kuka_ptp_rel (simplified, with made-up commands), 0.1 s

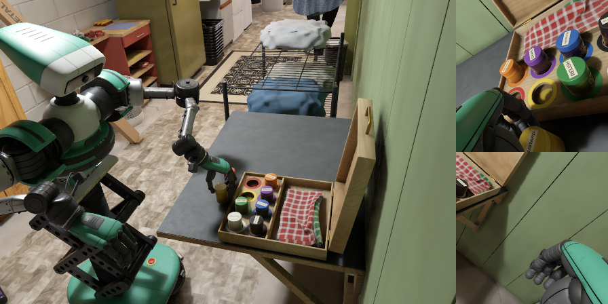R joints 95 109 -77 132 -99 53 -157, 426 -373 201, 14 2 -99, 99 9 14, 35, tips 15 22 124, 21 71 125, 4 72 125, -13 72 122, -27 73 109. L joints 90 31 -94 107 43 -93 102, 528 73 56, 1 1 -100, -90 -43 -2, 41, tips 15 -12 125, 21 -67 126, 4 -69 125, -13 -62 122, -27 -70 109. Torso joints 215. Base. Camera 881 -825 837, -28 79 -55, 96 28 -8

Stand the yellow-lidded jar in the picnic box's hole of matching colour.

L: GRIP(23.9)
L: SET_thumb({thumb_x -0.1, thumb_y -6.0, thumb_z -0.5})
L: SET_index({index_x 0.1, index_y -0.9, index_z -0.7})
L: SET_middle({middle_x 0.0, middle_y 2.3, middle_z -0.5})
L: SET_ring({ring_x 0.0, ring_y -2.1, ring_z 0.0})
L: SET_little({little_x 0.0, little_y 1.1, little_z 0.0})
